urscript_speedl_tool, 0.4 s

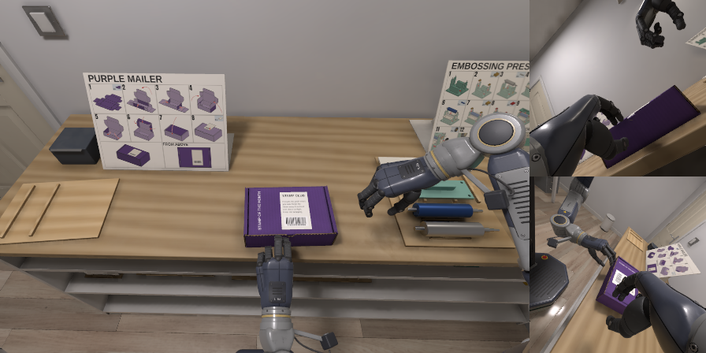R 252 483 309, -5 100 0, -100 -5 4, 35, tips 15 21 124, 23 71 125, 7 72 125, -10 41 66, -21 39 60. L 38 598 269, 0 50 87, 0 87 -50, 30, tips 15 -25 124, 24 -69 125, 7 -70 125, -10 -40 66, -21 -39 60. Base. Head 0 50. Camera 658, 0 77 64, 100 0 0

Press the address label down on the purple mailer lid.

speedl(in_tool([0.000, 0.000, 0.000, 0.00, 0.00, 0.00]), a=5) # right
rq_move(162) # right
set_thumb([0.000, 0.000, 0.000]) # right
set_index([0.000, 0.000, 0.000]) # right
set_middle([0.000, 0.000, 0.000]) # right
set_ring([0.000, 0.000, 0.000]) # right
set_little([0.000, 0.000, 0.000]) # right
speedl(in_tool([-0.146, -0.134, -0.076, -0.12, 0.08, 0.05]), a=5) # left
rq_move(134) # left
set_thumb([0.000, 0.000, 0.000]) # left
set_index([0.000, 0.000, 0.000]) # left
set_middle([0.000, 0.000, 0.000]) # left
set_ring([0.000, 0.000, 0.000]) # left
set_little([0.000, 0.000, 0.000]) # left
set_base([0.000, 0.000, 0.000])
set_head([0.00, 0.00])
